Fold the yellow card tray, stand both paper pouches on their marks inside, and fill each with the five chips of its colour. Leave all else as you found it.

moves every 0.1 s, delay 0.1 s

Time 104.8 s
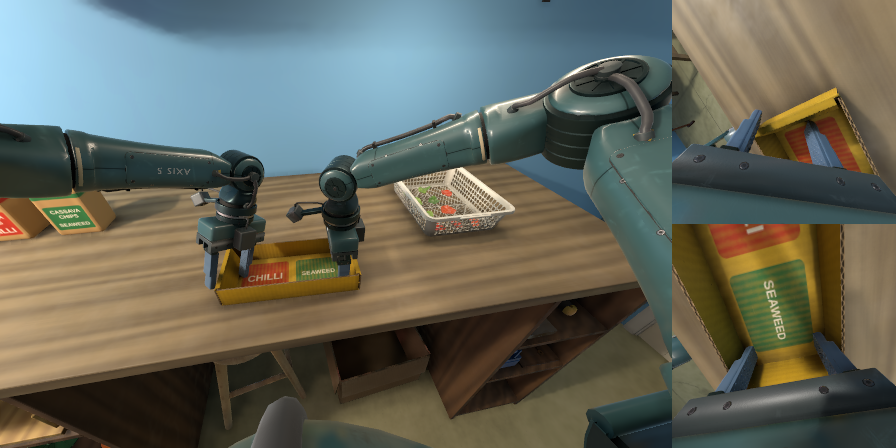C538 R497604339500600500484500599079e561517314 L441598327475590465554543573062e411520291 E490538

L497504499498481502500
L497504499499481502500
L498503499498487502500
L498502500497494502500
R502516500500502500500 L497500501492500505500
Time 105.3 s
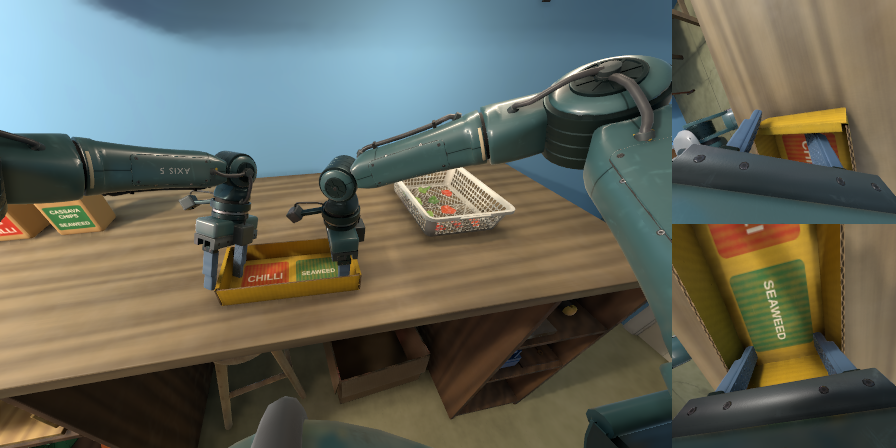C538 R497604339500600500484500599079e562517314 L439598327483588456534547581060e412523292 E490538

L496498503486502508500
L497497503483499509500
R502516500 L497497503484493508500
L499499501491482504500
L499500499499475502500
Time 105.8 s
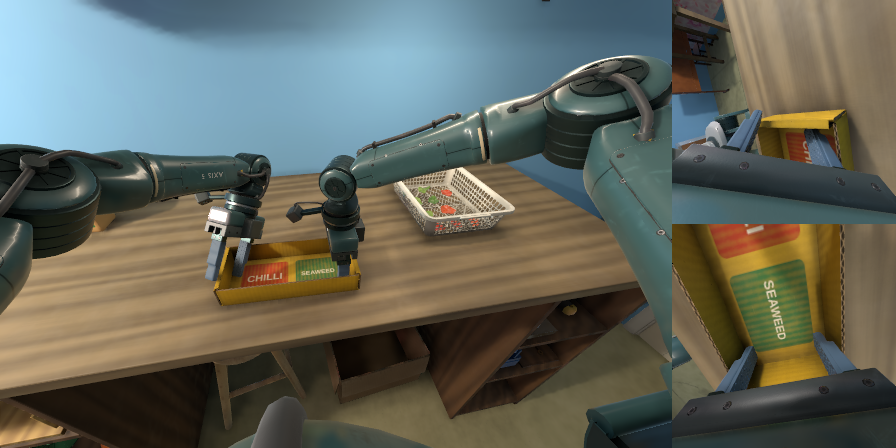C538 R497604339499600500484500599079e561517314 L440596328478573436526568569059e424532297 E490538

L497502500501482501500
L496502500500492502500
hold
hold
L494506499505498501500
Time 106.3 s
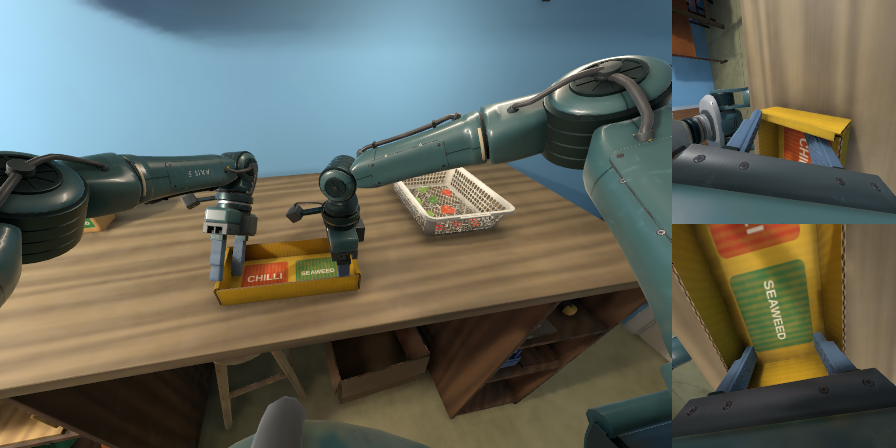C538 R497604339499600500484500599079e561517314 L441596327492575434512566574060e421533296 E490538

L494509498510497501500
L494510498509497501500
L494513499505498501500
L494517499504499502500
L494519498504499502500
